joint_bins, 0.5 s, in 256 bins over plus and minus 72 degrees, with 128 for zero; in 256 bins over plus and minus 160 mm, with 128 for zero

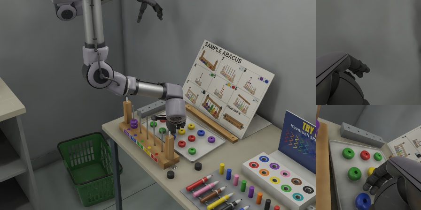R joints -11 14 80 55 -60 -86, 299 -274 29, 0 1 -100, 42 91 1, 36, tips 15 21 124, 23 71 126, 5 72 125, -11 40 66, -27 38 59. L joints -10 19 121 13 -73 10, 425 338 290, 0 0 -100, -100 0 0, 96, tips 15 12 123, 26 -105 124, 5 -106 125, -16 -106 122, -40 -102 103. Torso joints 708. Base. Camera -230 -1516 1073, 29 78 -55, 93 -36 0

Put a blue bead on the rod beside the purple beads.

129 127 124 129 129 126 34 128 131 127 128 125 127 128 125 127 128 128 128 128 128 128 128 128 128 128 128 128 255 128 128 128 128 128 128 128 128 128 128 128 128 128 128 128 128 128 128 128
